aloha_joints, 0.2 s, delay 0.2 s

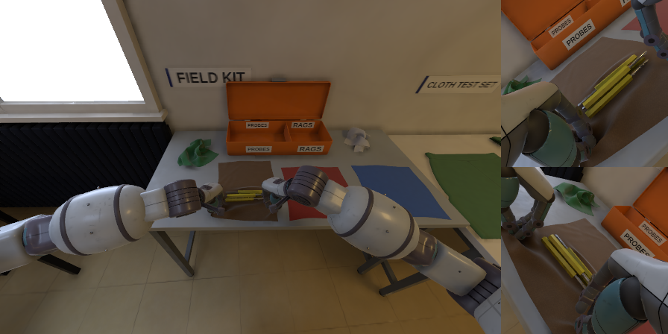R joints 54 43 -51 127 33 -78 37, 573 -79 861, -4 -2 -100, 90 44 -4, 3, tips 21 46 153, 30 70 155, 6 70 154. L joints 69 54 -73 128 27 -73 65, 571 134 839, -2 0 -100, -98 17 2, 0, tips 21 -57 150, 33 -65 153, 6 -64 151. Torso joints 481. Base. Head 0 45. Camera 196 0 1447, 71 0 -71, 0 -100 0
[1.210, 0.948, -1.276, 2.243, 0.472, -1.277, 1.142, 0.00, 0.021, -0.057, 0.150, 0.033, -0.065, 0.153, 0.006, -0.064, 0.151, 0.947, 0.753, -0.884, 2.215, 0.574, -1.367, 0.647, 0.03, 0.021, 0.046, 0.153, 0.030, 0.070, 0.155, 0.006, 0.070, 0.154, 0.481, 0.000, 0.000, 0.000, 0.001, 0.786]

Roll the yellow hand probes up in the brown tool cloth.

[1.209, 0.946, -1.278, 2.240, 0.472, -1.278, 1.140, 0.00, 0.026, -0.081, 0.138, 0.029, -0.048, 0.145, 0.006, -0.059, 0.149, 0.893, 0.724, -0.873, 2.243, 0.427, -1.451, 0.818, 0.18, 0.021, 0.036, 0.153, 0.030, 0.079, 0.155, 0.006, 0.080, 0.154, 0.481, 0.000, 0.000, 0.000, 0.001, 0.786]
